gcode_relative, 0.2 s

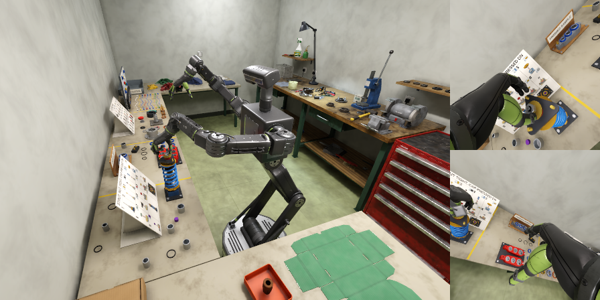R 399 -361 524, 0 0 -100, 98 -20 0, 96, tips 15 -13 123, 24 106 124, 6 106 125, -10 41 66, -22 39 60. L 567 -127 302, 0 1 -100, -97 26 0, 49, tips 16 -12 125, 24 -76 125, 6 -76 125, -10 -41 66, -21 -39 60. Base. Camera 607 951 929, -30 -80 -51, -94 35 0

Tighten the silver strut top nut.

T2 G91 G1 X8.2 Y3.9 Z0.3 A0.0 B0.0 C0.0 S38.2
T2 M100 (thumb) -0.1 -2.1 -0.6
